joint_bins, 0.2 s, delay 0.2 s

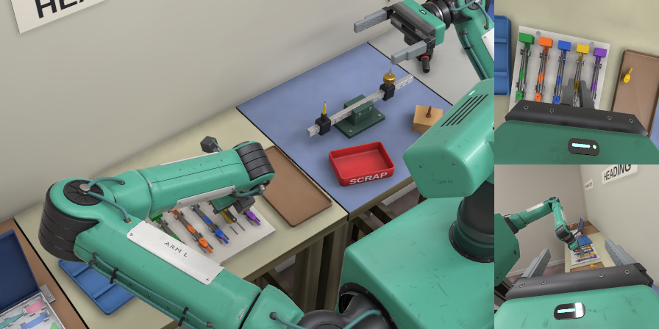R joints 34 42 1 104 -55 81 -41, 545 -273 1112, 9 99 -7, 100 -9 -4, 110. L joints 101 28 -115 116 -117 69 97, 566 83 843, 42 2 -91, 2 -100 -1, 11. Torso joints 552. Camera -286 624 2043, 56 -39 -73, -58 -82 0

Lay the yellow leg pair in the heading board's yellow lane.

128 128 128 128 128 128 128 255 128 128 128 128 128 128 128 0 128
